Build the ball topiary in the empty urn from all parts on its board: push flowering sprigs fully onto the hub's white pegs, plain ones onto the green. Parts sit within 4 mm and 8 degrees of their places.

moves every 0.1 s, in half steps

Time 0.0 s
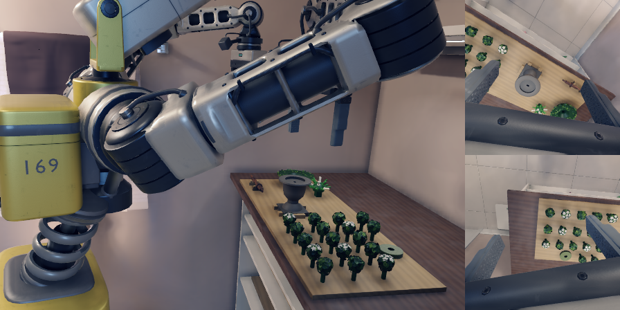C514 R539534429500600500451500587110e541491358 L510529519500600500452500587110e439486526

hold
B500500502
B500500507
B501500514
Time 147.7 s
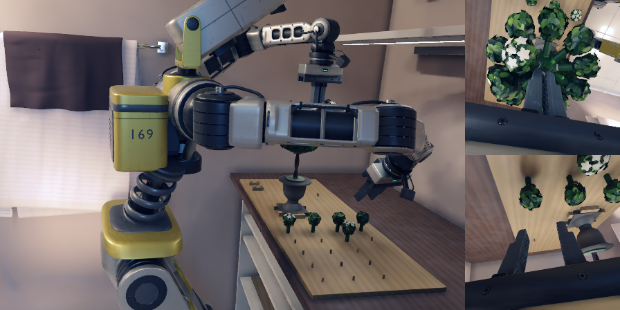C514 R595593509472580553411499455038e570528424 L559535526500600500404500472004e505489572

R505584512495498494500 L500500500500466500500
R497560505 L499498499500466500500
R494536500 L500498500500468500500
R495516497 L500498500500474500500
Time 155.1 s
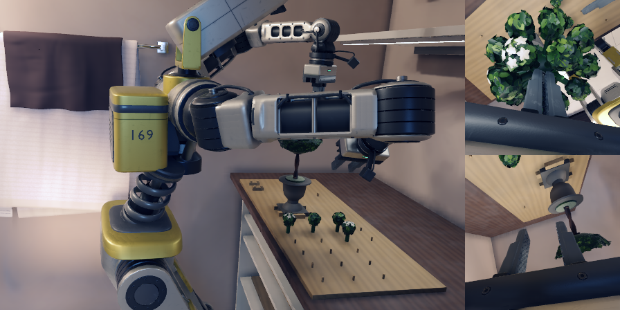C514 R575570502482566573402492482037e563516395 L559535526500600500444500417004e503485571

R517610519471486483500 L500500500500466500500
R517610519474488483500 L500500500500466500500
R512606519480492486500 L500500500500466500500e493486493
R505596514488496492500 L500498500500466500500
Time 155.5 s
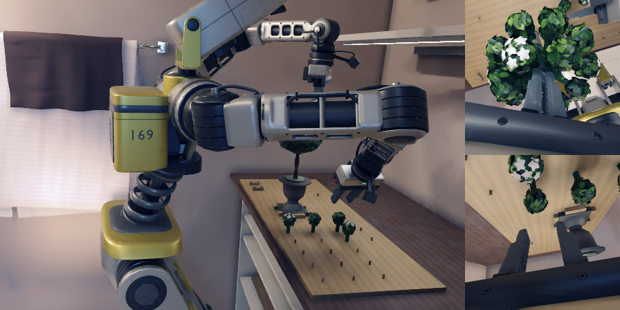C514 R578594506484581557403499474037e568520412 L559535526500600500467500406004e502484570

R500578508 L500498500500466500500
R494552503 L500500500500466500500
R494528500 L500500500500466500500
R494510500 L499498499500466500500
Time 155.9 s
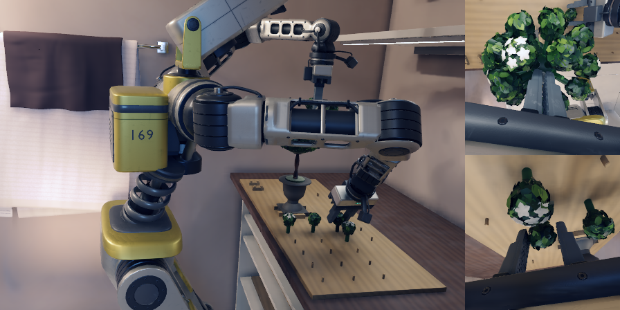C514 R578607507485582555404500474037e569526416 L559535526500600500493500400004e502482569

L500498500500470500500
L500500500500476500500
L500500500500486500500
hold
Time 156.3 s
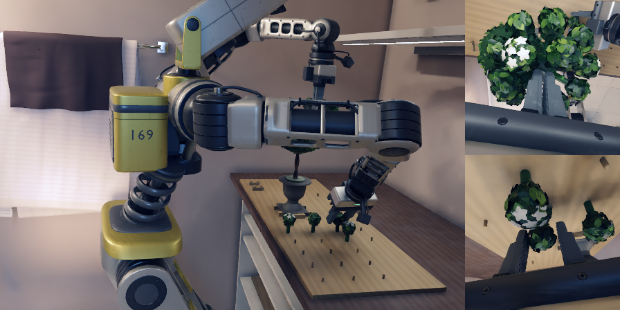C514 R577607507485582555404500474037e569526416 L559535526500600500511500401004e501481568

hold
R500498500500498500497 L500498500500500500500
hold
R497500500500500500497
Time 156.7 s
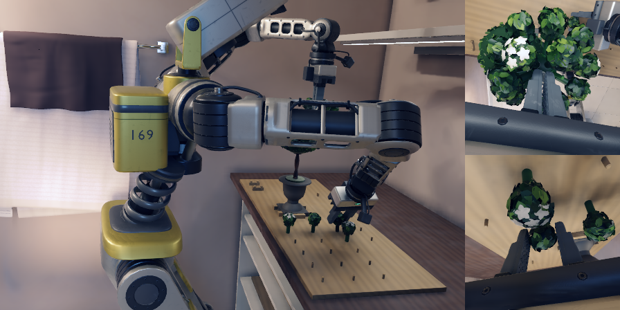C514 R578607507484582555404500473034e569526416 L560535526500600500512500401004e501481568

hold
hold
R503500500
R507498502
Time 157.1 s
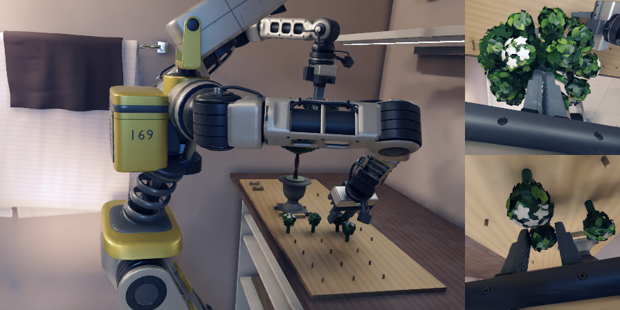C514 R578607507485582555404500473033e569526417 L559535526500600500511500401004e501481568

R507490502
R507478502
R504448502
R500422500503502500500
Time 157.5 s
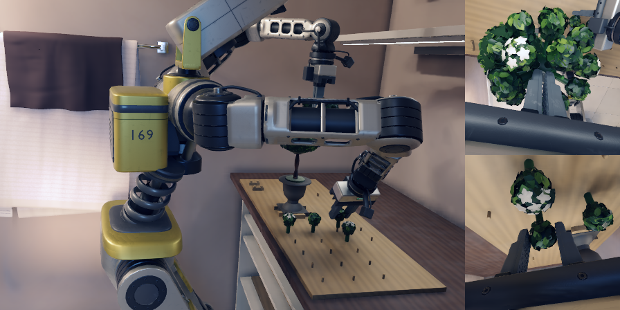C514 R578604507484582555404500473034e569523416 L559535526500600500511500401004e501481568

R493404495508504506500
R489396491512508511500
R486394488515512514500
R484394488516514515500
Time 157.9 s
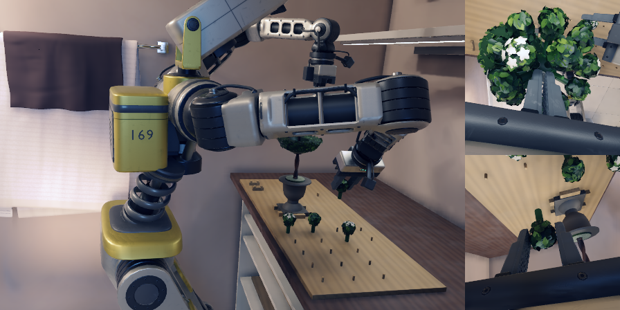C514 R577579506483576563402496479033e566514406 L559535526500600500511500401004e501481568

R484394488518512517500
R484392488520512517500
R485394486520514517500
R485394486519514518500
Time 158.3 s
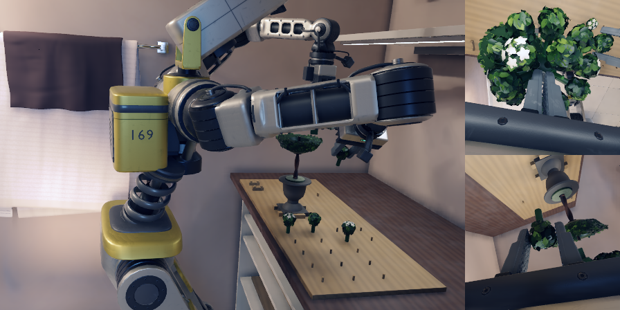C514 R573555503482564575402486488033e561509394 L559535526500600500511500401004e501481568

R485392486518514517500
R484392491519514515500
R480398507518512514500
R476410527514508512500
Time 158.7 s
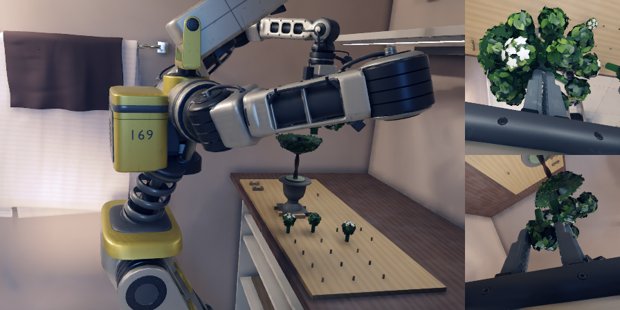C514 R569532501484551584403476496033e556505387 L559535525500600500511500401004e501481568

R475436547507504507500
R479462554
R487484536
hold
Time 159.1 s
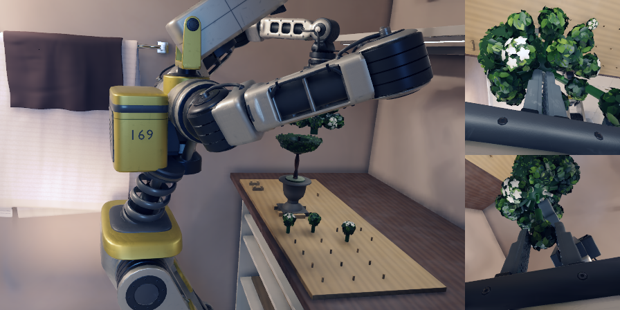C514 R565522511483548586404473497033e557499394 L559535526500600500511500401004e501481568

hold
hold
R498504504508502500496
R498508507514502501509
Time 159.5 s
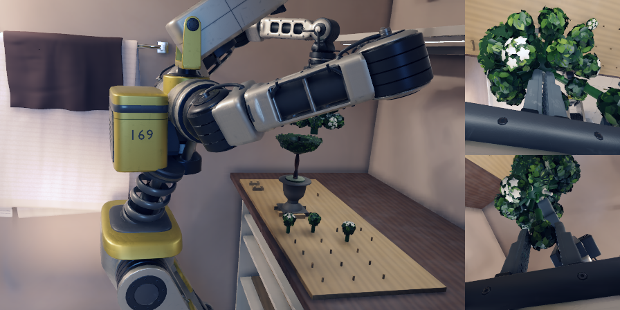C514 R565523511484546587404472497033e557500393 L559535526500600500511500401004e501481568

R500512508518504502500
R497514511521504503500
R497512511521504503500
R498510510515504502500
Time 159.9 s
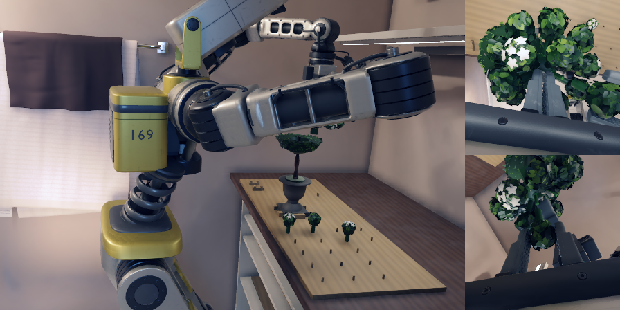C514 R564525513486532594404471495034e559507391 L559535526500600500511500401004e501481568

R498510507508502500500
R498510507503500500500
R497510508
R495510510
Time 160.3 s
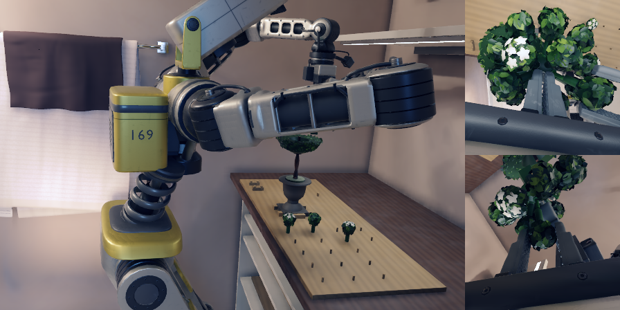C514 R564527515486529595404471495034e560510392 L559535526500600500511500401004e501481568

R495514510
R495516510
R497514511
R497512508
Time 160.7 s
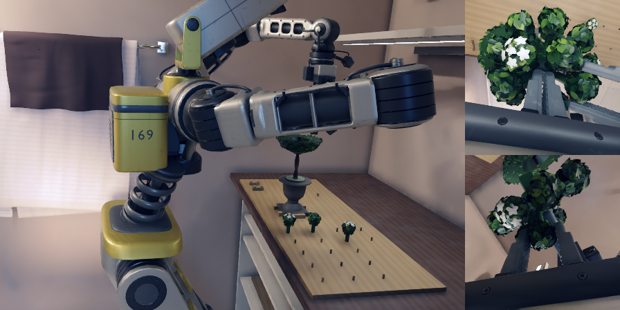C514 R563530517486529595404471495034e561510394 L559535526500600500511500401004e501481568

R498506504
hold
hold
R500500500500500500510
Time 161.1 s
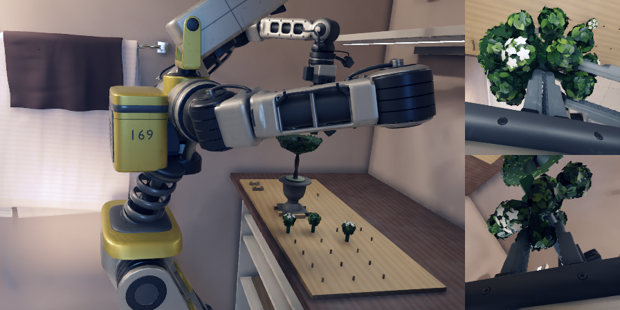C514 R563531518486529595404471495036e561510394 L559535526500600500511500401004e501481568

R500500500500500500503
R504490486500500500497
R511474461
R519482437497498497500
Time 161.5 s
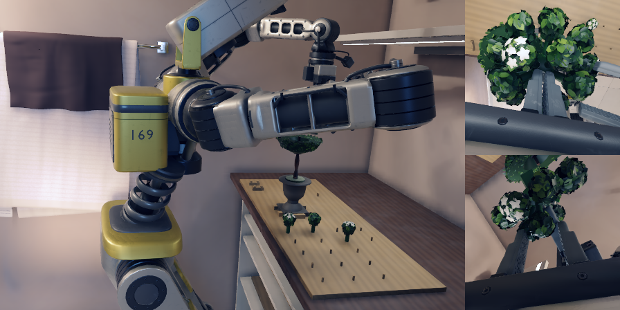C514 R564528512486529595404471495041e559510391 L559535526500600500511500401004e501481568

R527514425489494494497
R531554432482490489500 L500500500500496500500
R528588451477488486500 L500500500500488500500
R525606465474486483500 L499500501500480500500
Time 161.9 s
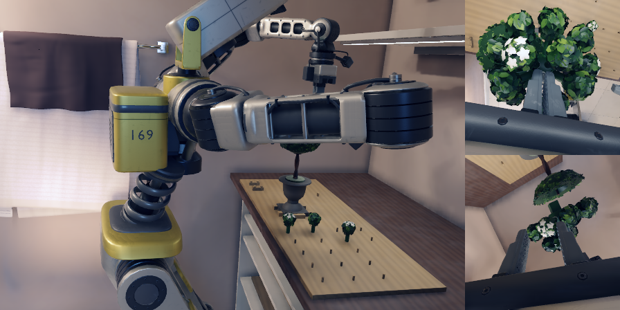C514 R570542499483544588403479491038e556515383 L559535525500600500517500402004e501481568

R524612473473486482500 L499500501500472500500
R525614477471486483500 L500500500500468500500
R525612483470486481500 L500500500500466500500
R525612486470486481500 L501498501500466500500
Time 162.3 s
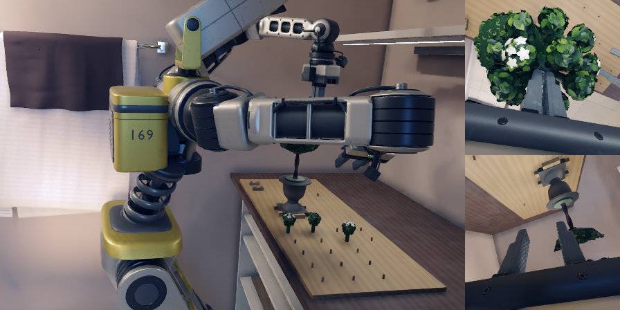C514 R576567495481564575402490484038e559518387 L559535526500600500541500409004e500479567

R525612486471486480500 L500498500500466500500e495486488
R525612486471486480500 L500500500500466500500
R522612488474486483500 L500500500500466500500
R514606495481490488500 L500500500500466500500
